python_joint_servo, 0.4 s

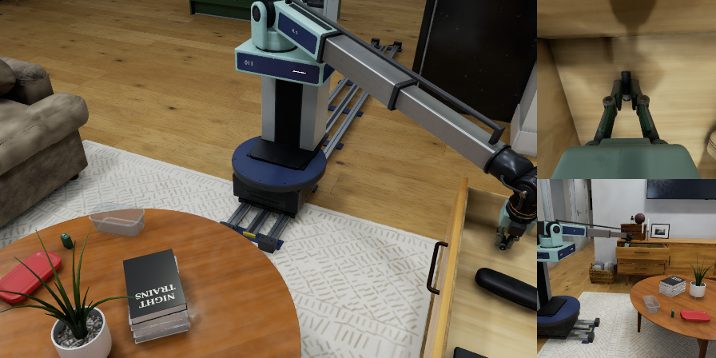R joints -58 82 294 283 12 -90 57, 531 873 536, -26 0 -97, -1 100 0, 13. Torso joints 416. Camera 1545 657 1333, -74 -34 -59, -42 91 1
arm.servo_j([-1.018, 1.427, 0.294, 0.283, 0.217, -1.568, 0.995])
arm.gripper.move(0.013)
torso.move(0.416)

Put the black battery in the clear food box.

arm.servo_j([-1.001, 1.519, 0.288, 0.278, 0.228, -1.647, 1.073])
arm.gripper.move(0.000)
